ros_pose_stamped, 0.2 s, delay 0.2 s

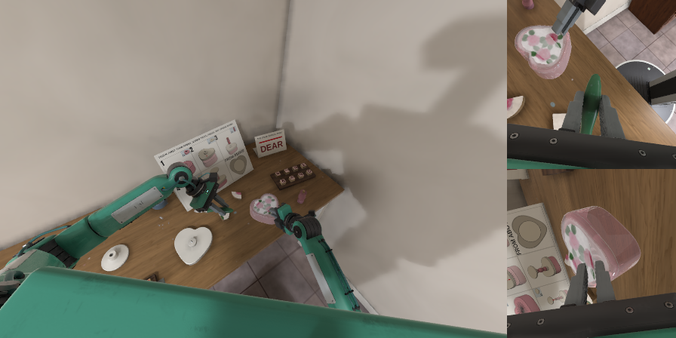R 525 -27 76, 58 52 -63, -47 -42 -78, 12. L 456 163 180, -7 -61 -79, -99 13 -1, 21. Base. Camera 132 11 780, 67 8 -74, 12 -99 0
right_pose: {position: {x: 0.5246, y: -0.0275, z: 0.0756}, orientation: {x: -0.824, y: 0.368, z: -0.177, w: 0.392}}
right_gripper: {position: 0.0115}
left_pose: {position: {x: 0.4564, y: 0.1634, z: 0.1798}, orientation: {x: 0.623, y: -0.713, z: 0.216, w: 0.239}}
left_gripper: {position: 0.0215}
base: {forward: 0.0000, left: 0.0000, turn_left: 0.000}

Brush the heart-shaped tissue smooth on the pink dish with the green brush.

right_pose: {position: {x: 0.5089, y: -0.0409, z: 0.0779}, orientation: {x: -0.824, y: 0.369, z: -0.177, w: 0.392}}
left_pose: {position: {x: 0.4565, y: 0.1634, z: 0.1798}, orientation: {x: 0.623, y: -0.713, z: 0.216, w: 0.239}}
left_gripper: {position: 0.0000}
base: {forward: 0.0002, left: 0.0000, turn_left: 0.000}
